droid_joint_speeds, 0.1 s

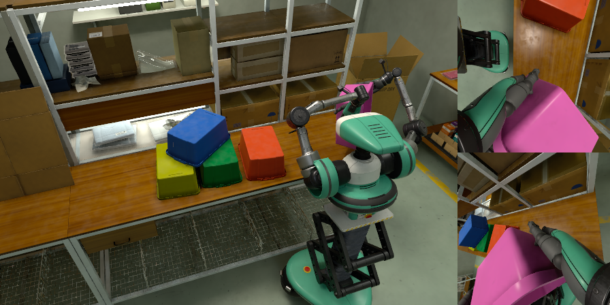R joints 88 58 -33 76 -64 102 -115, 499 -274 372, -35 87 -34, 81 9 -58, 0, tips 64 96 80, 23 79 103, 4 84 106, -13 79 102, -32 66 89. L joints 141 8 -81 96 -75 89 44, 398 -140 375, 70 -57 -43, 16 -46 87, 0, tips 64 -96 80, 23 -77 103, 5 -85 107, -13 -78 101, -31 -66 89. Torso joints 216. Base. Camera -891 902 1401, 73 -21 -65, -29 -96 -3

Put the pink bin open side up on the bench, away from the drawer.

[-0.41, 0.04, -0.12, 0.07, -0.05, -0.10, -0.20, 1.00, 0.000, 0.000, 0.000, 0.000, 0.000, 0.000, 0.003, 0.010, 0.016, 0.001, 0.008, 0.014, 0.000, 0.000, 0.000, -0.16, 0.02, -0.34, 0.55, -0.40, -0.25, 0.39, 1.00, 0.000, 0.000, 0.000, 0.000, 0.000, 0.000, 0.000, 0.000, 0.000, 0.000, 0.000, 0.000, -0.006, -0.010, 0.005, 0.000, 0.000, 0.000, 0.00]
